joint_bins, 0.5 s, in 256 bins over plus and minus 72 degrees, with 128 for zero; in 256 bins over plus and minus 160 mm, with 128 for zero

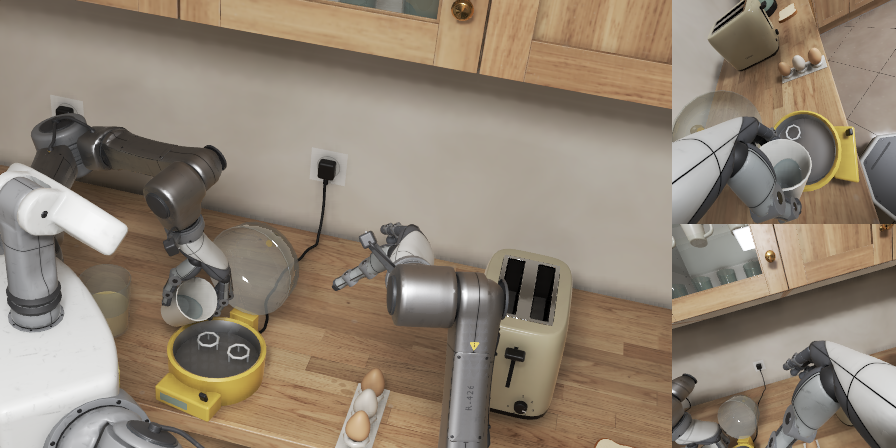R joints 57 37 2 111 -96 87 -123, 512 -63 1328, -19 78 -60, 93 34 16, 104, tips 9 -10 133, 25 112 135, 7 113 135, -11 113 131. L joints 49 75 -31 137 -97 97 -130, 374 250 1056, -34 16 -93, -89 25 37, 61, tips 12 -13 134, 25 -90 135, 6 -91 136, -11 -87 131. Torso joints 750. Camera -181 -1034 2172, 46 70 -55, 86 -50 8

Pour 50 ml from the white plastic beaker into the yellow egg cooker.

128 128 128 128 128 128 128 255 128 128 128 128 128 128 128 128 128 128 128 128 128 128 128 128 128 129 129 114 128 128 128 128 128 128 128 128 128 128 128 128 128
